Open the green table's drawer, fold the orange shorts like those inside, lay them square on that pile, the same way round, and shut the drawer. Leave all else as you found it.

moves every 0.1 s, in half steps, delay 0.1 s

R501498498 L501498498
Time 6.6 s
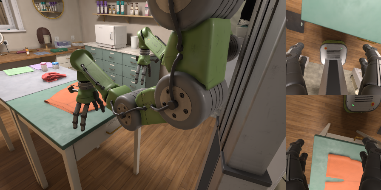C527 R506584481500600500466500406126t518426647i518574647m482574647r482426647e548542420 L447601394500600500534500594126t518574647i518426647m482426647r482574647e500554340

hold
Re497514503 Le500498500
hold
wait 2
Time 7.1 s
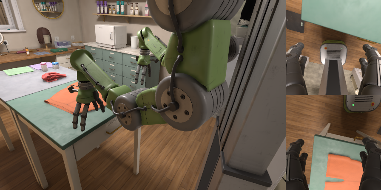C527 R506584481500600500466500406126t518426647i518574647m482574647r482426647e548544421 L447601394500600500534500594126t518574647i518426647m482426647r482574647e500554340

L501500498
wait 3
B496498498
B488494493
B477488488
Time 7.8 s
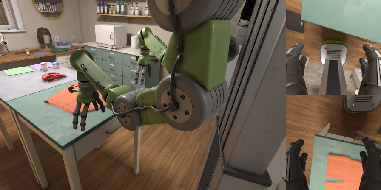C527 R507584482500600500466500406126t518426647i518574647m482574647r482426647e551544421 L448601395500600500534500594126t518574647i518426647m482426647r482574647e502554341

B467483483
B458479478
B451475474
B445473471
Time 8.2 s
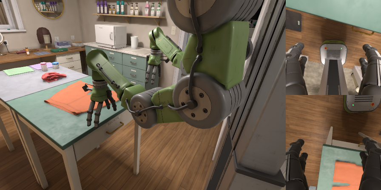C527 R526584485500600500462500408126t518426647i518574647m482574647r482426647e566543422 L463601401500600500538500592126t518574647i518426647m482426647r482574647e515554344

B442471470
B441471469
B441471469
B443472469
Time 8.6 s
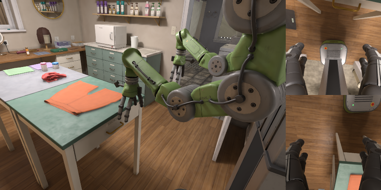C527 R566584491500600500454500411126t518426647i518574647m482574647r482426647e599544424 L496601413500600500546500589126t518574647i518426647m482426647r482574647e540554351

B447474471
B452477475
B460480479
B469484484
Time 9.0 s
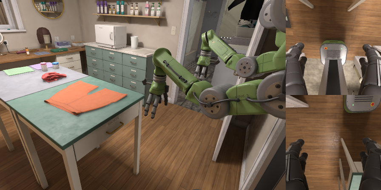C527 R603584492500600500446500416126t518426647i518574647m482574647r482426647e630544423 L527601420500600500554500584126t518574647i518426647m482426647r482574647e565554355

B479489489
B489494494
hold
hold
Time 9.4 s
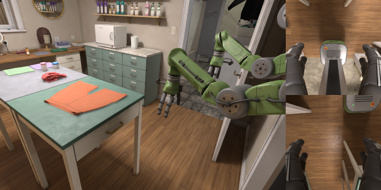C527 R620584491499600500443500418126t518426647i518574647m482574647r482426647e644544421 L540601422500600500557500582126t518574647i518426647m482426647r482574647e576554356

hold
hold
hold
hold
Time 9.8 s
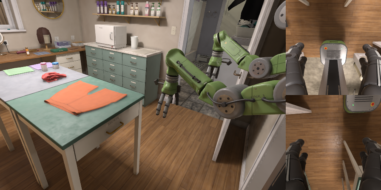C527 R618584491500600500443500418126t518426647i518574647m482574647r482426647e643544422 L538601422500600500557500582126t518574647i518426647m482426647r482574647e576554356

hold
hold
hold
R500500498
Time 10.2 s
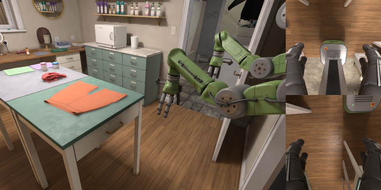C527 R619584491500600500443500418126t518426647i518574647m482574647r482426647e643544422 L540601422500600500557500582126t518574647i518426647m482426647r482574647e576554356

R501508498e500510500 L501508498e500510500
R503522497e500524500 L503522497e500526500
R501536498e500538500 L503538497e500540500
R501548498e500548500 L501550498e500546500
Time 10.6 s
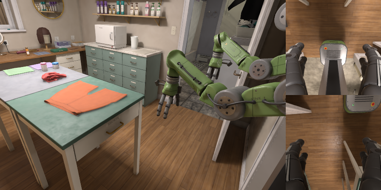C527 R619587491500600500443500418126t518426647i518574647m482574647r482426647e643546422 L539604422500600500557500582126t518574647i518426647m482426647r482574647e576556356

R500554498e500554500 L500556498e500548500
R500550498e500550500 L500550498e500548500
R499546496e500548500 L500546498e500546500
R501544496e500546500 L501544498e500546500
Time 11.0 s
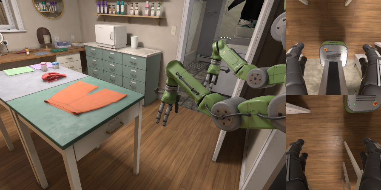C527 R619599491500600500443500418126t518426647i518574647m482574647r482426647e643559421 L539616422500600500557500582126t518574647i518426647m482426647r482574647e576569356

R501542498e500544500 L501542498e500546500
R501538498e500542502 L501538498e499544502
R500528498e499534502 L500526498e499536502
R500512498 L500512498
